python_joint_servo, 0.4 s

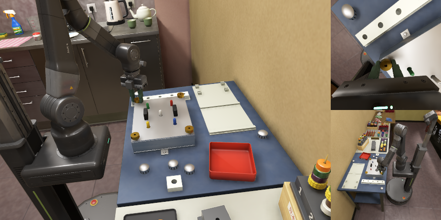R joints -48 22 117 0 41 166, 317 190 75, 0 0 -100, 88 -47 0, 32. Torso joints 501. Base. Camera 438 -750 608, 0 84 -54, 99 -7 -10
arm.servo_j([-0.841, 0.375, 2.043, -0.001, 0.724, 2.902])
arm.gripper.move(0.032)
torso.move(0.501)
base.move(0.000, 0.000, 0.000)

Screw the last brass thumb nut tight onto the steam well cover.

arm.servo_j([-0.843, 0.371, 2.043, -0.001, 0.729, 2.930])
arm.gripper.move(0.047)
